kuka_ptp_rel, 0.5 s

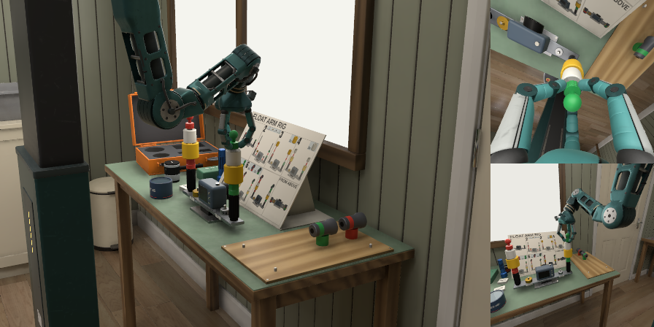R joints -8 4 114 41 -105 117, 387 114 249, 0 0 -100, -5 -100 0, 22, tips 0 -19 151, 17 10 151, -17 10 151. Torso joints 836. Base. Camera -345 -1297 635, 46 85 -27, 88 -48 0

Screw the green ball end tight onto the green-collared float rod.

PTP_REL {A1 -8.00, A2 -6.65, A3 7.51, A4 -27.76, A5 21.24, A6 43.86}
GRIP(7.7)
SET_thumb({thumb_x 0.0, thumb_y -1.6, thumb_z 0.6})
